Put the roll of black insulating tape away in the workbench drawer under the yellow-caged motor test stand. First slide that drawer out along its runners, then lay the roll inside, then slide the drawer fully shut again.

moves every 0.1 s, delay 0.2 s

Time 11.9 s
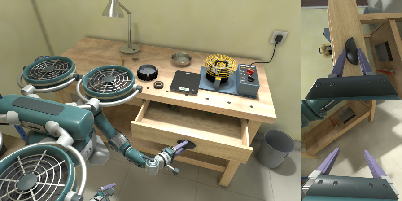C540 R467724352535572560560532426080e400700291 L548712410574520564486598485035e460703406

hold
L500498499501501502523
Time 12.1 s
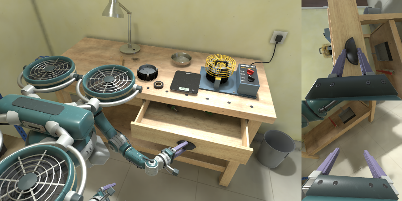C540 R467724352535572560560532426080e400700291 L548712409574520564486598485035e460702406

hold
hold
hold
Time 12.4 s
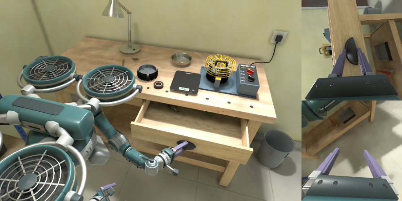C540 R467724352535572560560532426080e400700291 L548712409575520564486598485035e460702406

hold
hold
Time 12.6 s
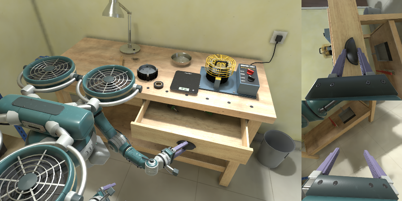C540 R467724352535572560560532426080e400700291 L548712409575520563486598485040e460702406

hold
hold
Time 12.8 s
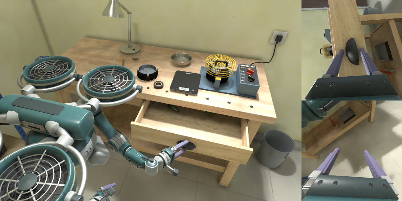C540 R467724352536572560560532426080e400700291 L548712409575521563485598486058e460702406

L498500498
L494499495
L488498491
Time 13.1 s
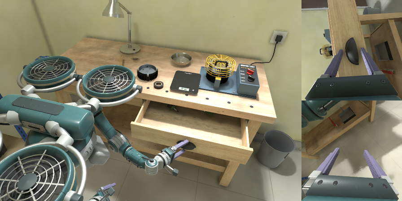C540 R467724352535572560560532426080e400700291 L548712409575521563485598486058e460702406

L483496487
L484495487e496501497
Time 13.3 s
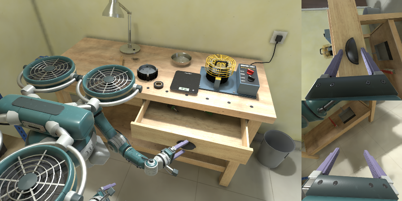C540 R467724352535572560560532426080e400700291 L546711408575521563485598486058e458703405

L488497490500499500500e500499499
L494498495e502499500
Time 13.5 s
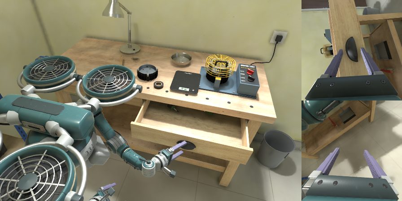C540 R467724352535572560560532426080e400700291 L544711406575521563484598486058e457703404

hold
hold
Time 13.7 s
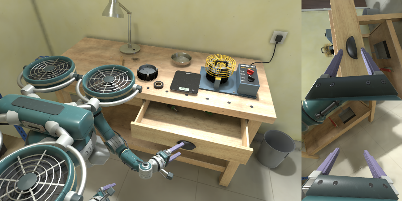C540 R467724352535572560560532426080e400700291 L541710403574521563485598486058e457703404

hold
R500499500 L500498500
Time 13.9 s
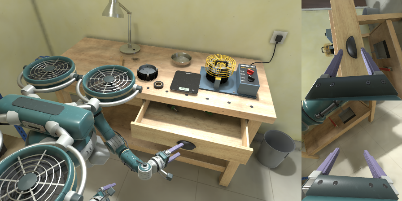C540 R467724352535572560560532426080e400700291 L540710403574521564485598486058e457703404

R500495500e500494500 L500494500e500495500
R500489500e500488500 L500489500e500488500
R500482500e499481500 L500483500e500481500
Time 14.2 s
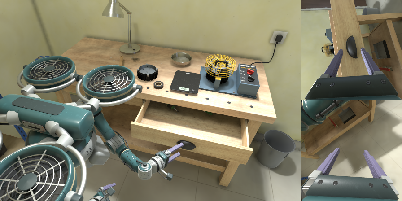C540 R467724352535572560560532426080e400700291 L540710403574521564485598486058e457703404

R500477500e500478500 L500477500e500478500
R500472500e502476499 L500472500e500477500
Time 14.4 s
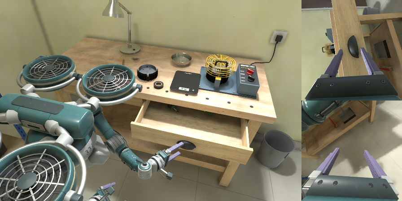C540 R467722352536572560560532426080e400698291 L540707403574521564485598486058e457701404

R500473500e502477499 L500473500e500478500
R500476500e501478500 L500476500e500478500
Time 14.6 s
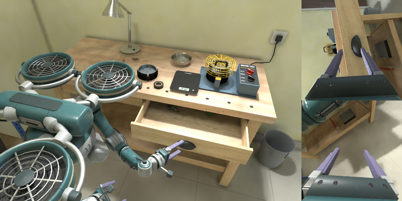C540 R467717352536572560560532426080e400693291 L540703403574521564485598486058e457697404

R500478500e500478500 L500478500e500477500
R500478500e500477500 L500478500e500477500
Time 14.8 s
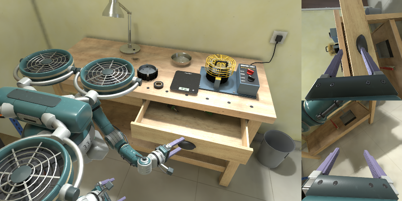C540 R467711352536572560560532426080e401689290 L540697403574521564484598486058e457692404

R500477500e500477500 L500477500e500477500
R500477500e500477500 L500477500e500477500
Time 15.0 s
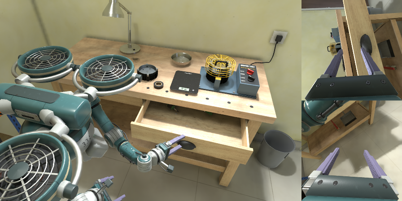C540 R467707352535572560560532426080e401684290 L540693403574521564484598486058e457688404

R500478500e500477500 L500477500e500477500
R500478500e500477500 L500478500e500477500
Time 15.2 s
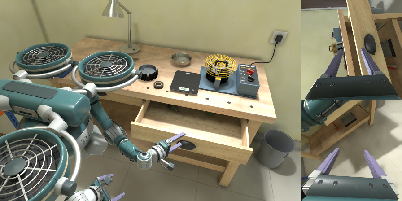C540 R467701352535572560560532426080e401677290 L540687403574521564485598486058e457681404

R500478500e500478500 L500478500e500477500
R500478500e500478500 L500478500e500478500
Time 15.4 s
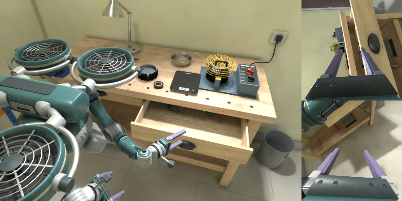C540 R467698352535572560560532426080e401675290 L540683403574521564484598486058e457678404

R500479500e500479500 L500479500e500478500
R500478500e500478500 L500478500e500478500
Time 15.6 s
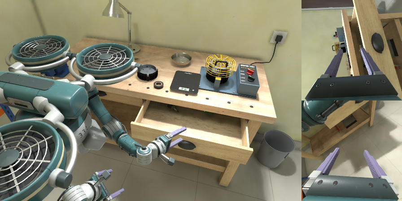C540 R467693352535572560560532426080e401670290 L540679403574521564485598486058e457674404

R500478500e500478500 L500478500e500478500
R500479500e499478500 L500479500e500478500
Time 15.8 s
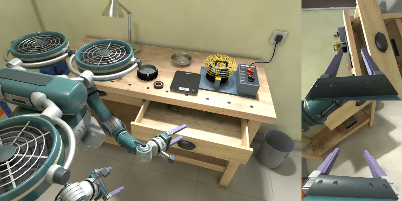C540 R467689352535572560560532426080e401666290 L540674403574521564485598486058e457669404

R500483500e498479501 L500483500e499479500
R500489500e497484501 L500489500e499483500
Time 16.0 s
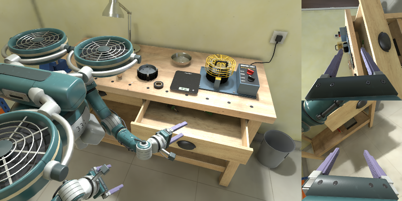C540 R467683352536572560560532426080e401659290 L540669403574521564485598486058e457662404

L500495500
hold
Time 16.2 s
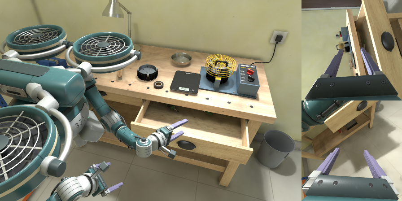C540 R467680352536572560560532426080e400657290 L540666403574521564485598486058e457660404

hold
hold
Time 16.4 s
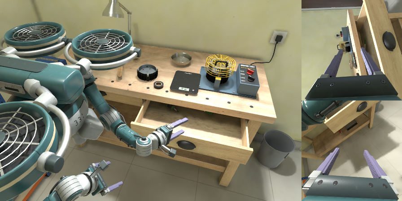C540 R467679352535572560560532426080e400655291 L540665403574521564485598486058e457658404

hold
hold
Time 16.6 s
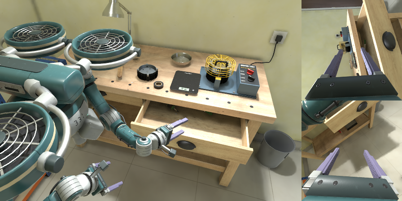C540 R467679352535572560560532426080e400655291 L540665403574521564485598486058e457658404

L500501508498500500522
L499503518494500500500
L497507533490500499500
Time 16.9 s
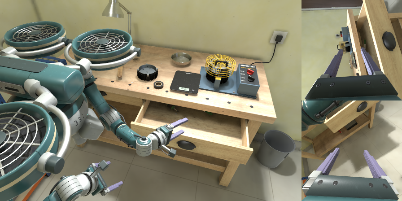C540 R467679352535572560560532426080e400655291 L540665403574521564485598486058e457659405

L495509544486501498500
L494510552483500496500
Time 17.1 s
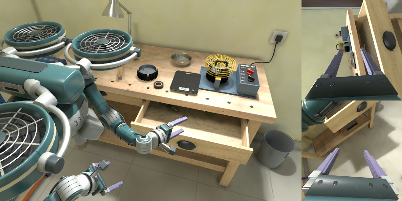C540 R467679352535572560560532426080e400655291 L540666407574524562485597481058e455663409

L492509554482500496500
L491508552481499495500
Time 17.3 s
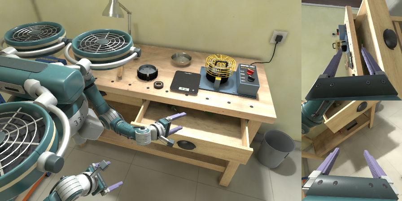C540 R467679352535572560560532426080e400655291 L539668417575530559486595471073e451668416

L490507550481498495500
L489507549481498496500e479510520
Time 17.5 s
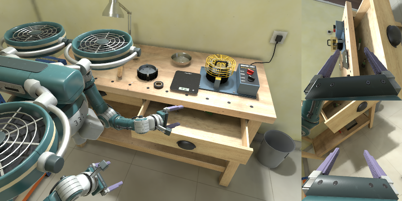C540 R467679352535572560560532426080e400655291 L538670425576534556488591461080e449670420

L489506548482497496500e479508509
L487506547482496496500e482506508
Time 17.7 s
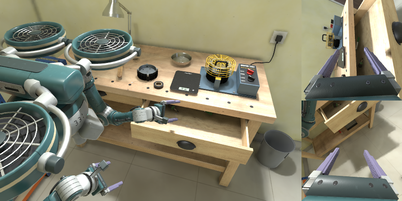C540 R467679352535572560560532426080e400655291 L535671438577539550492584446080e442674427

L487505546482496497500e488504513
L486502545481496498500e494501509
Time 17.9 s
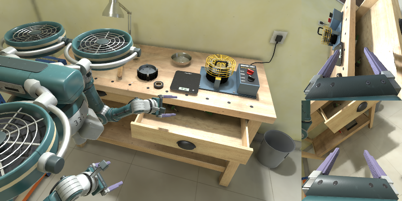C540 R467679352535572560560532426080e400655291 L532673447577544546496576436080e438676429

L486501543481495498500
L485500541481494499500
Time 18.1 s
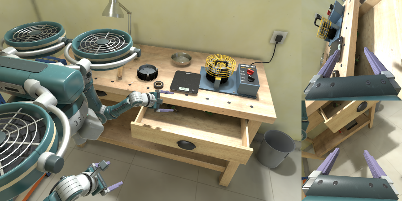C540 R467679352535572560560532426080e400655291 L530674454577547543498570428080e437676431

L485498541482494501500
L485496540482494502500
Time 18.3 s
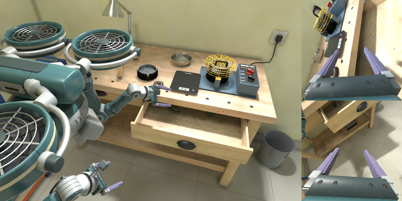C540 R467679352536572560560532426080e400655291 L527674463577551539501559420080e437676432

L485494538482494502500
L484493535482494503500
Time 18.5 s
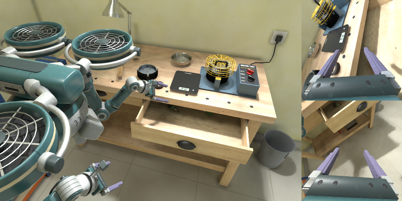C540 R467679352535572560560532426080e400655291 L523673474575557534505546411080e440675438

L483492534482493504500
L483490533482493505500e521484530
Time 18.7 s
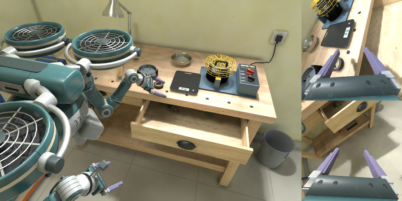C540 R467679352536572560560532426080e400655291 L521672479573561530508537407080e442674440

L483490531483493505500e519482532
L484490527485494505500
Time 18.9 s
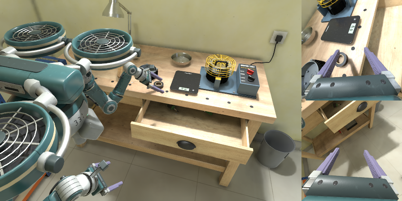C540 R467679352536572560560532426080e400655291 L516670488570567524512522403080e448670449

L486491521488495505500
L490493515491496503500
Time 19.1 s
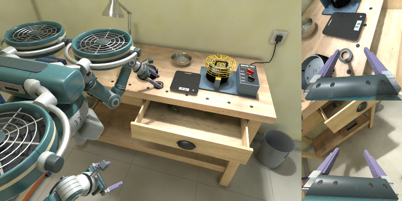C540 R467679352536572560560532426080e400655291 L514669492567571520515513402080e450668452

L494496509495497502500
L497498504
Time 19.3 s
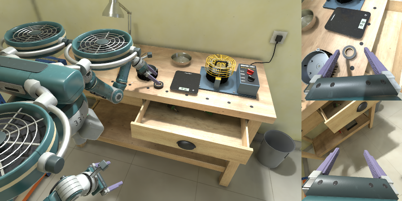C540 R467679352536572560560532426080e400655291 L511667497564575515518505402080e453664457

hold
L500500500500500500500
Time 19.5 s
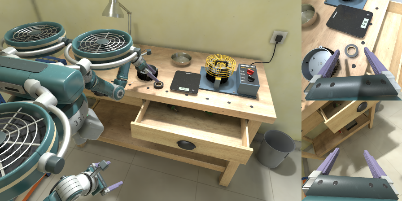C540 R467679352536572560560532426080e400655291 L509666499563577513520500402080e454662459

hold
hold
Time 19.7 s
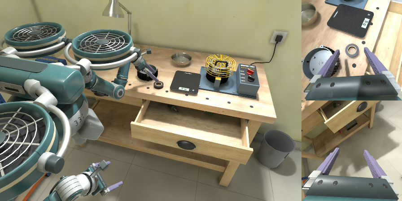C540 R467679352535572560560532426080e400655291 L509666499563577513520500402080e454662460

L503506501
L505513501
L508522501
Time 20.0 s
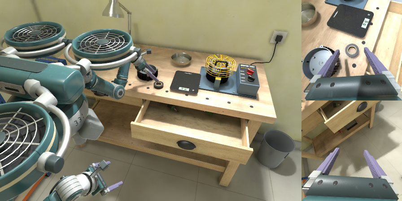C540 R467679352536572560560532426080e400655291 L509666499563577513520500402080e454662460

L510527502
L510527502
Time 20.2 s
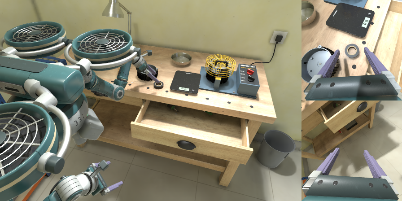C540 R467679352536572560560532426080e400655291 L511670500563577513520500402080e453664458

L508522502
L506516501
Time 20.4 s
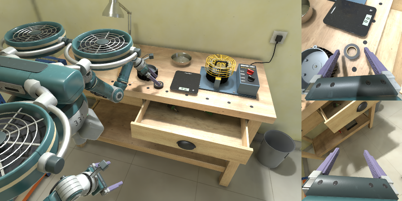C540 R467679352535572560560532426080e400655291 L513675500563577513520500402080e453664457

L504511501
hold
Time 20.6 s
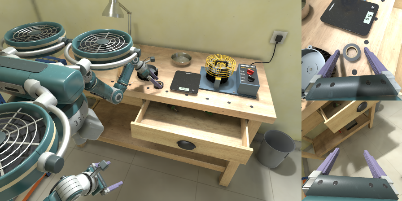C540 R467679352536572560560532426080e400655291 L515680501563577513520500402080e452666455

L500502500
hold
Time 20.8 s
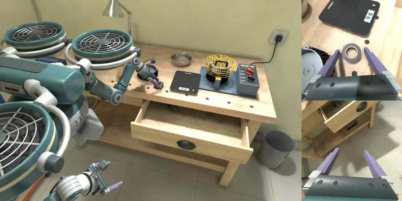C540 R467679352536572560560532426080e400655291 L515681501563577513520500402080e452666454

L500500500
hold
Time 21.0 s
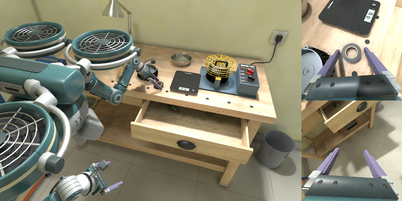C540 R467679352536572560560532426080e400655291 L515681501563577513520500402080e452666454

hold
L500500500500500500460
L500500500500500500460
L500500500500500500460
hold
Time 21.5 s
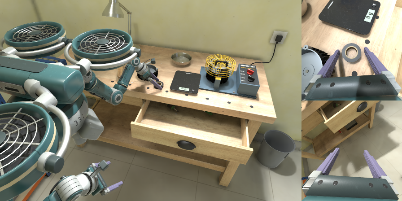C540 R467679352535572560560532426080e400655291 L515681501563577513520500402080e452666454

L500500500500500500460
L500500500500500500460
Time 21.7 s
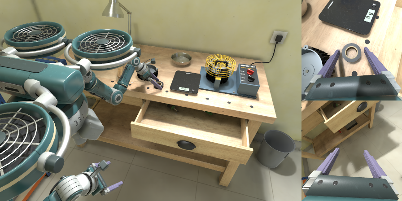C540 R467679352535572560560532426080e400655291 L515681501563577513520500402070e452666454

L500500500500500500490
L500500500500500500490
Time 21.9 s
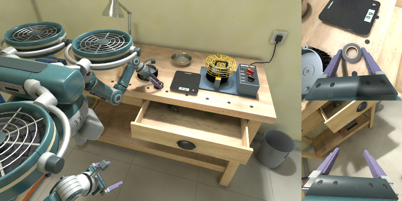C540 R467679352535572560560532426080e400655291 L515681501563577513520500402062e452666454

L500499500500500500490
L500492499
L501485496
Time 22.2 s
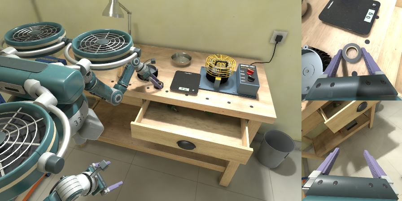C540 R467679352535572560560532426080e400655291 L515681501563577513520500402061e452666454

L506481484501502499500e504498499
L511482471501504498500e504501491
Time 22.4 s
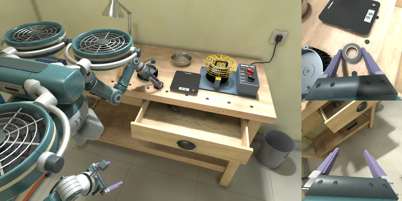C540 R467679352535572560560532426080e400655291 L515680500563577513520500402061e452666454

L515489458501506497500e503505482
L517495451501508497500e501507476
